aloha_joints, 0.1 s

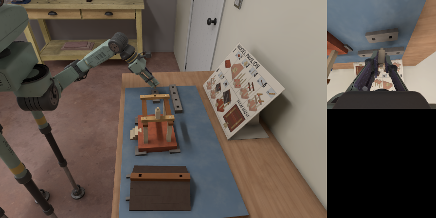R joints -88 73 58 127 102 89 -21, 680 180 117, 63 -10 -77, 16 99 1, 15. Torso joints 603. Base. Camera 614 -676 670, 11 76 -65, 99 -11 3
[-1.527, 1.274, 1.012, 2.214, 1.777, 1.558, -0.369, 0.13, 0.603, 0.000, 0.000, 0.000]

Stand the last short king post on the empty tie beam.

[-1.444, 1.373, 0.948, 2.255, 1.738, 1.602, -0.557, 0.00, 0.603, 0.000, 0.000, 0.000]
